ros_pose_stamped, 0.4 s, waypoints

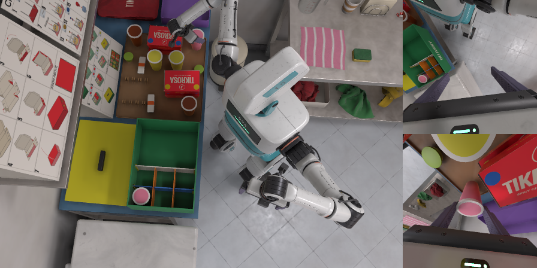R -57 -572 116, -53 -4 -85, 8 -100 0, 78. L 298 273 494, 0 0 -100, -50 87 0, 128. Base. Camera 594 260 1836, -19 -22 -96, -80 60 3
right_pose: {position: {x: -0.0569, y: -0.5724, z: 0.1160}, orientation: {x: 0.960, y: 0.038, z: -0.277, w: 0.012}}
right_gripper: {position: 0.0777}
left_pose: {position: {x: 0.2980, y: 0.2730, z: 0.4943}, orientation: {x: -0.259, y: 0.966, z: 0.000, w: 0.000}}
left_gripper: {position: 0.1280}
base: {forward: 0.0000, left: 0.0000, turn_left: 0.000}

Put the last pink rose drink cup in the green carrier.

right_pose: {position: {x: -0.0570, y: -0.5723, z: 0.1365}, orientation: {x: 0.961, y: 0.038, z: -0.273, w: 0.013}}
right_gripper: {position: 0.0718}
left_pose: {position: {x: 0.2981, y: 0.2728, z: 0.4944}, orientation: {x: -0.259, y: 0.966, z: 0.000, w: 0.000}}
